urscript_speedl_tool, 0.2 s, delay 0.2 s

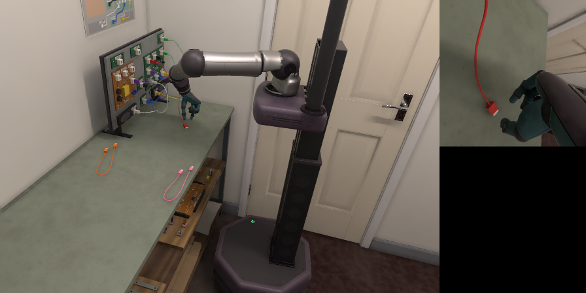R -109 758 1465, -6 93 -35, 68 30 67, 17, tips 15 24 124, 15 69 125, 6 44 74, -10 40 66, -21 39 60. Base. Camera 1667, 4 53 85, 100 -7 0

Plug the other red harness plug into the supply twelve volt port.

speedl(in_tool([0.025, -0.005, 0.032, -0.29, -0.29, 0.32]), a=5)
rq_move(208)
set_thumb([0.000, 0.000, 0.000])
set_index([0.000, 0.000, 0.000])
set_middle([0.000, 0.000, 0.000])
set_ring([0.000, 0.000, 0.000])
set_little([0.000, 0.000, 0.000])
set_base([0.000, 0.000, 0.00])
